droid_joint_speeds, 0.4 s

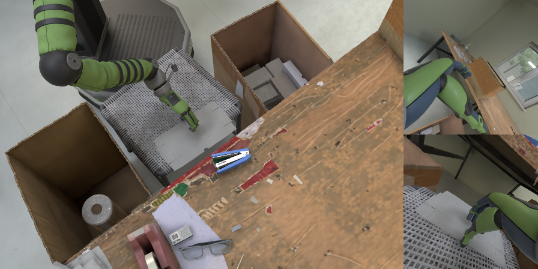R joints 79 83 23 111 -12 -70 -45, 408 -502 474, 17 -15 -97, 73 -64 23, 49, tips 15 9 146, 23 73 143, 6 73 143. L joints 9 47 -1 118 -42 -64 80, 690 94 952, 36 -93 -9, -93 -36 0, 118, tips 15 27 141, 23 -110 144, 6 -110 144. Torso joints 451. Camera 657 -1121 1787, -13 40 -91, 99 14 -8

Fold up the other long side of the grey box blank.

[-0.29, -0.32, 0.11, -0.43, 1.07, 0.93, -0.32, 0.58, 0.000, 0.000, 0.000, 0.000, 0.000, 0.000, 0.000, 0.000, 0.000, 0.00, 0.00, 0.00, 0.00, 0.00, 0.00, 0.00, 0.00, 0.000, 0.000, 0.000, 0.000, 0.000, 0.000, 0.000, 0.000, 0.000, 0.001]
